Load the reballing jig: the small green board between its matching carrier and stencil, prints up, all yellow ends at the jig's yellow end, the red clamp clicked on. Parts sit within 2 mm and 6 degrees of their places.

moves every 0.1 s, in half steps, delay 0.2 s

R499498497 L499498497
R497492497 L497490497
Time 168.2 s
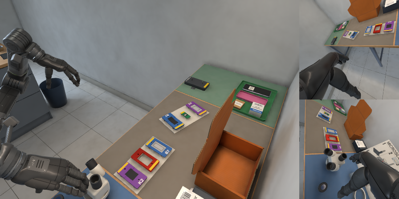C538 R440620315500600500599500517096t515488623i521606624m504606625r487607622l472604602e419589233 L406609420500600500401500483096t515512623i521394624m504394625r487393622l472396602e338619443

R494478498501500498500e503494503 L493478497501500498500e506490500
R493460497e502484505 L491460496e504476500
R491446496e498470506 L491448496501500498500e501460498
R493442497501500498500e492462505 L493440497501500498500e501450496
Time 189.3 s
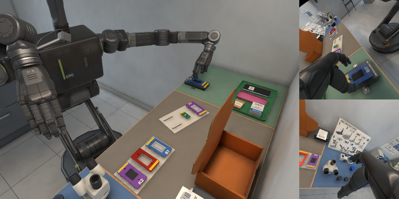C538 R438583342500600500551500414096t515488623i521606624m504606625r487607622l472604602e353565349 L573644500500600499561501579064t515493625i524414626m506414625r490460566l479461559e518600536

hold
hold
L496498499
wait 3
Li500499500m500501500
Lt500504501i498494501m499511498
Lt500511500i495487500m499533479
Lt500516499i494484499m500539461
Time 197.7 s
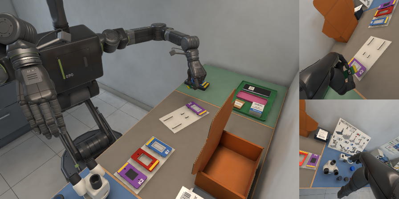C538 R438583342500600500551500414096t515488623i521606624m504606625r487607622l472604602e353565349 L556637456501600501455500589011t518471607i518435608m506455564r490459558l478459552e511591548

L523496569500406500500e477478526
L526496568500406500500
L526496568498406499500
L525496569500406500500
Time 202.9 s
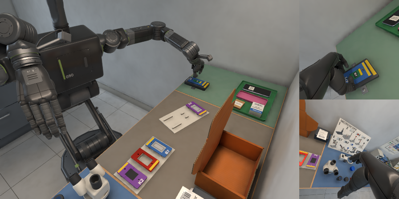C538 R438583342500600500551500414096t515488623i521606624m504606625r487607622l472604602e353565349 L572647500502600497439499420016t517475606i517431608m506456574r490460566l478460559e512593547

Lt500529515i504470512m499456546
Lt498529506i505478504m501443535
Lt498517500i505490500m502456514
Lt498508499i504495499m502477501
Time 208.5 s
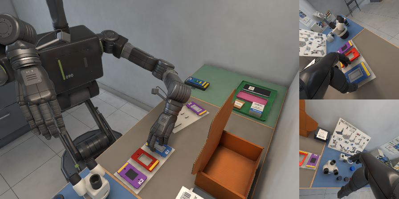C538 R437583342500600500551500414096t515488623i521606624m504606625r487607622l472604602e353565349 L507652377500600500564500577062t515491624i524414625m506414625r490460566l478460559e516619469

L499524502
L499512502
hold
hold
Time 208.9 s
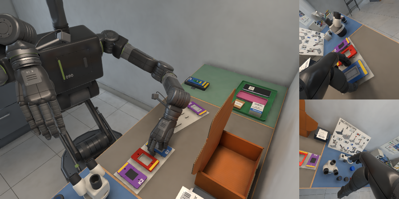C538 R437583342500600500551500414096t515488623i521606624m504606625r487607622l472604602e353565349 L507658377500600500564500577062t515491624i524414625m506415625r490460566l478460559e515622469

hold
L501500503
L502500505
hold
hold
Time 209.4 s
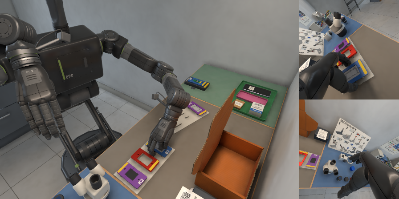C538 R437583342500600500551500414096t515488623i521606624m504606625r487607622l472604602e353565349 L507659377500600500564500577062t515491624i524414625m507415625r490460566l478460559e515622469

hold
Lt500497500i500503500m500503500
Lt500492500i500508500m500508500
Lt500498500i500501500m500501500
Lt500493500i500503500m500503500r500499499l501500499
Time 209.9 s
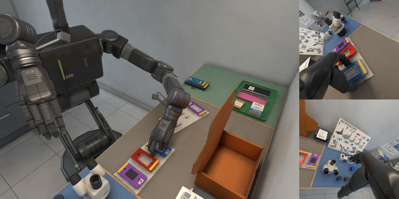C538 R437583342500600500551500414096t515488623i521606624m504606625r487607622l472604602e353565349 L507659377500600500564500577055t515488624i524418625m507418625r490460566l478460559e515622469

Lt500488499i499505500m500505499r500500497l500500497
Lt501484498i499508499m500508498r500500497l501500497
Lr500500497
Lt501484498i499509499m499509499r500500497l501499498
Ll500500498
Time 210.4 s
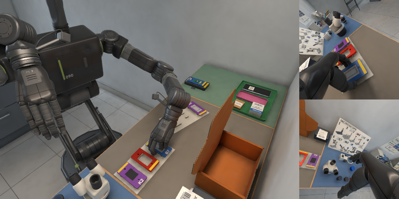C538 R437583342500600500551500414096t515488623i521606624m504606625r487607622l472604602e353565349 L508659377500600500564500577051t515485624i524419625m507419625r490460563l479460556e515622469

Lr500500497l500500498
Li500508499l500500498
Lm500508498r500499497l500499498
L499490502
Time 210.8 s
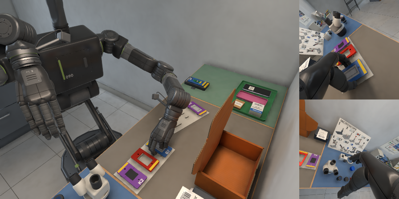C538 R437583342500600500551500414096t515488623i521606624m504606625r487607622l472604602e353565349 L507659377500600500564500577051t515486625i523420625m506420625r490460559l479460554e515622469

L499476502
L499450502r500499499l500499498e508472495
L500418504500498500500
L511402521500484500500
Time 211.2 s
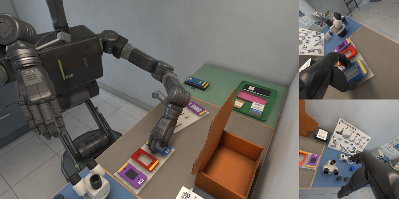C538 R438583342500600500551500414096t515488623i521606624m504606625r487607622l472604602e353565349 L507655377500600500564500577051t515486625i524420625m506420625r490459557l478459552e516620469

L525410552502462501500r500499499
L540436580502442501500
L549464596500432500500
L553486602500428500500
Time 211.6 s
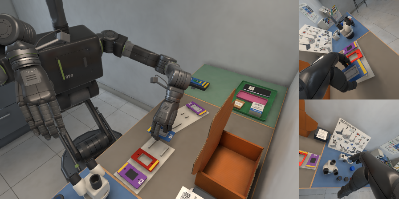C538 R437583342500600500551500414096t515488623i521606624m504606625r487607622l472604602e352565349 L512638386500600501545499589051t515486625i524420625m506420625r490458556l478458551e522613479

L553496602500426500500
L552498601500426500500
L552498601500424500500e498476613
L552498601500424500500
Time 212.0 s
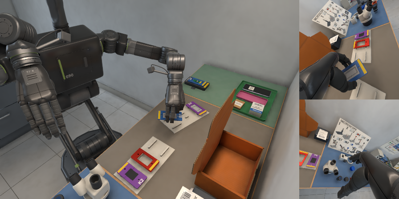C538 R438583342500600500551500414096t515488623i521606624m504606625r487607622l472604602e352565349 L523636406501600500497500600051t515486625i524420625m506420625r490458556l478458551e524612504

L550498600500426500500
L550498600502426501500
L553496602502424501500
L552496599500424500500
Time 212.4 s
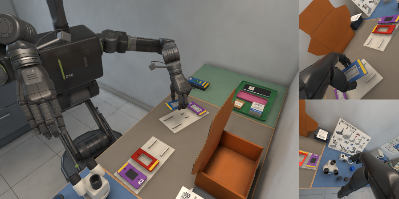C538 R438583342500600500551500414096t515488623i521606624m504606625r487607622l472604602e353565349 L533636426500600500447500585051t515486625i524420625m506420625r490458556l478458551e522606523

L552498601500424500500
L552498601500426500500
L552498601502426501500
L552496601502424501500
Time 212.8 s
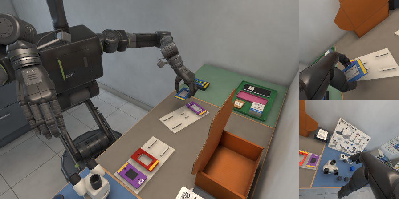C538 R438583342500600500551500414096t515488623i521606624m504606625r487607622l472604602e353565349 L542636443500600500415500553051t515486625i524420625m506420625r490458556l478458551e519602533

L552496601503424499500
L552496601501424498500
L550498598500426500500
L552498601502426501500
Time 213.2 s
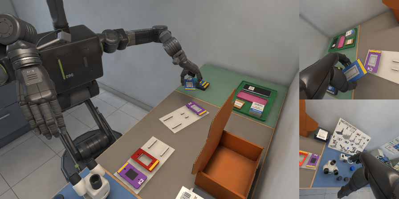C538 R438583342500600500551500414096t515488623i521606624m504606625r487607622l472604602e353565349 L554636466500600500400500498051t515486625i524420625m506420625r490458556l478458551e514595543

L552498601502426501500
L550500598503426499500
L550504598503426499500t500483497r499499500
L544520587501436498500
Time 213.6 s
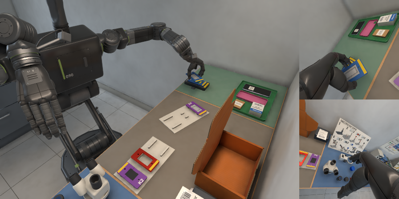C538 R438583342500600500551500414096t515488623i521606624m504606625r487607622l472604602e353565349 L564636483499600500411499454051t515486625i524420625m506420625r490458556l478458551e512593545

L532544563500452500500
L517556539500470500500
L506550517
L500530504
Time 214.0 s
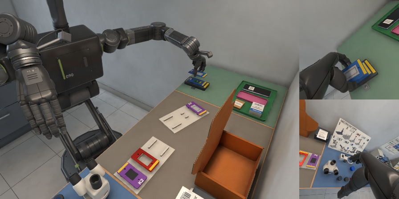C538 R438583342500600500551500414096t515488623i521606624m504606625r487607622l472604602e353565349 L572644500499600500437499422051t514486624i524420625m506420625r490457556l478458550e512594546

L498512499503500499500
hold
hold
hold
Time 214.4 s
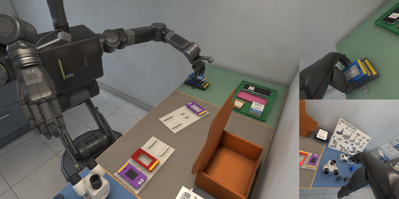C538 R438583342500600500551500414096t515488623i521606624m504606625r487607622l472604602e353565349 L573648500500600501439501421051t514486624i524420625m506420625r490457556l478458550e513595545

hold
hold
L494496498
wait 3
L498500499
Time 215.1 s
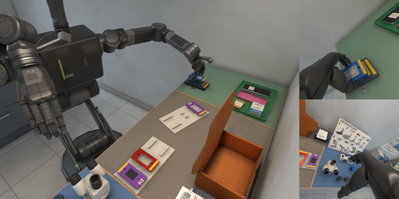C538 R438583342500600500551500414096t515488623i521606624m504606625r487607622l472604602e353565349 L572648500500600501438501421051t514486624i524420625m506420625r490457556l478458550e513595545

L499502497499498502500
L501506498499498504500
L501506498
L500508500
L498510499502500501500
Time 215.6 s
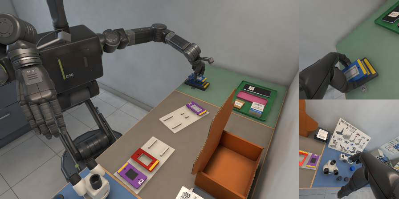C538 R438583342500600500551500414096t515488623i521606624m504606625r487607622l472604602e353565349 L573650499498600500439499421051t514486624i524420625m506420625r490457556l478458550e513596544

L497514501
L497516501
L498514499t502484498
L498512499
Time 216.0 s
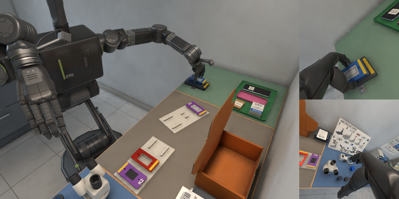C538 R438583342500600500551500414096t515488623i521606624m504606625r487607622l472604602e353565349 L573653500497600501439499421051t514486624i524420625m506420625r490457556l478458550e513597544

hold
hold
hold
Lt501488499i499506500m500506499
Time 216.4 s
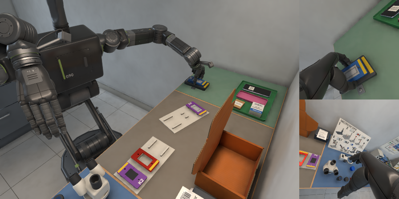C538 R438583342500600500551500414096t515488623i521606624m504606625r487607622l472604602e353565349 L573655500497600501439499421051t515486624i524420625m506420625r490457556l478458550e514597544

Lt500496500i500502500m500502500
Lt500501500i500499500m500499500
Lt500501500i500499500m500499500
Lt500502500i500498500m500498500
Lt500502500i500498500m500498500
Lt500505500i500495500m500496500r500501501l500501501
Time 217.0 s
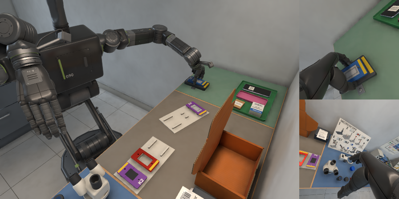C538 R438583342500600500551500414096t515488623i521606624m504606625r487607622l472604602e353565349 L573655500497600501439499421055t515488624i524418625m506418625r490457556l478458550e514597544

Li500497500m500497500r500500503l501503503
Lr500501504l500501504
Lt500501500r501503504l500501503
L498496499r500502504l501500505
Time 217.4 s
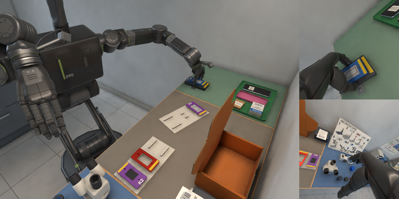C538 R438583342500600500551500414096t515488623i521606624m504606625r487607622l472604602e353565349 L573655499497600501439499421063t515492625i524414625m506414625r490458558l478460553e514597544

L498488499r500501504
L498476499r500500502l501500504
L497458501r500500502l500500502
L497444501r500500502
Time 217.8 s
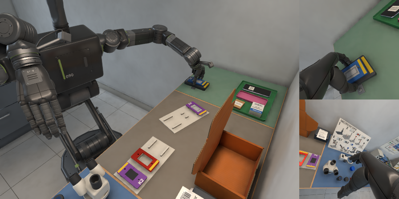C538 R438583342500600500551500414096t515488623i521606624m504606625r487607622l472604602e353565349 L573654499497600501439499421064t515493625i524414625m506414625r490460564l479461558e514597544

L497448501
L497464501
L497482501
hold
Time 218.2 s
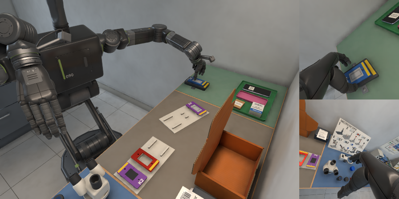C538 R438583342500600500551500414096t515488623i521606624m504606625r487607622l472604602e353565349 L573645500497600501439499421064t515493625i524414625m506414625r490460566l479461559e513595544

hold
L496482499
L494468493500504500500t501495500i500503500m500502500
L481466471498518499500t500499500i500501500m500501500
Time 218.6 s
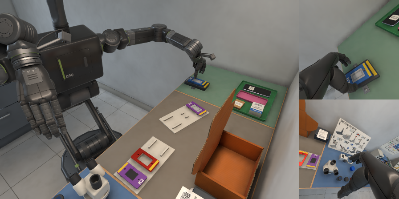C538 R438583342500600500551500414096t515488623i521606624m504606625r487607622l472604602e353565349 L573644500497600501439499421064t515493625i524414625m506414625r490460566l479461559e513595544

L466474444498536499500
L451484420498552499500
L443490403497562501500t500501500
L439494396497568501500e509502488
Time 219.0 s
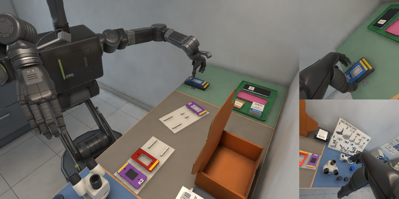C538 R438583342500600500551500414096t515488623i521606624m504606625r487607622l472604602e353565349 L567638490498600501424499436061t515491625i524415625m506415625r490460566l479461559e513595544

L436496392497570501500e511508483
L435496394498570499500
L435498394498570499500
L437498395497570501500
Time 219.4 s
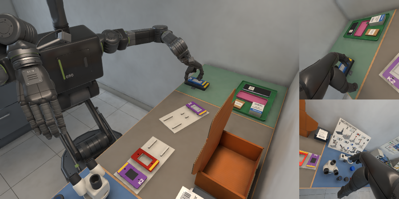C538 R438583342500600500551500414096t515488623i521606624m504606625r487607622l472604602e353565349 L555638469498600501403498477062t515492625i524415625m506415625r490460566l479461559e516597540

L437496395497570501500
L437496395497570501500
L437496395496570499500
L437496395496570499500
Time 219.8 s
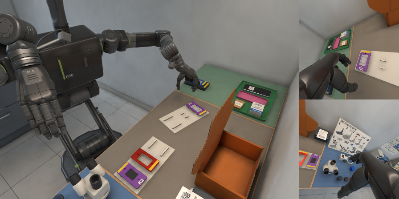C538 R438583342500600500551500414096t515488623i521606624m504606625r487607622l472604602e353565349 L543638448498600501403498526062t515492625i524415625m506415625r490460566l479461559e519602532

L436496397498568499500
L437498395497568501500e515522433
L439498396497568501500
L437496395498570499500
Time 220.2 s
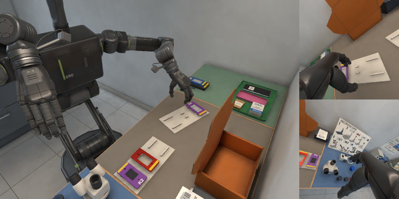C538 R438583342500600500551500414096t515488623i521606624m504606625r487607622l472604602e353565349 L531638426499600501426498567062t515492625i524415625m506415625r490460566l479461559e523608519

L438498397498570499500
L439498396496570499500
L439496396496570499500
L437496395498568499500
